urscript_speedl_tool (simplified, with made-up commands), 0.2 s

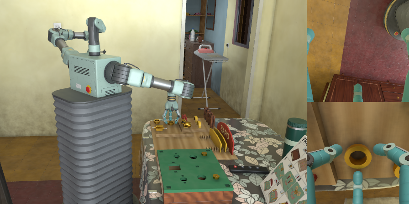R 131 701 1767, 0 100 0, -87 0 49, 58, tips 0 -37 146, 33 18 147, -32 19 147. L -466 400 2140, 0 100 0, 73 0 -68, 142, tips 0 82 147, 71 -41 147, -71 -41 147. Base. Camera 737, 0 30 95, 100 -1 0

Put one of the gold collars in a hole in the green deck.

right: speedl(in_tool([-0.002, 0.000, 0.015, 0.00, 0.00, 0.00]), a=5)
right: rq_move(150)
right: set_thumb([0.000, 0.000, 0.000])
right: set_index([0.000, 0.000, 0.000])
right: set_middle([0.000, 0.000, 0.000])
left: speedl(in_tool([0.000, 0.000, 0.000, 0.00, 0.00, 0.00]), a=5)
left: rq_move(0)
left: set_thumb([0.000, 0.000, 0.000])
left: set_index([0.000, 0.000, 0.000])
left: set_middle([0.000, 0.000, 0.000])
set_base([0.000, 0.000, 0.00])
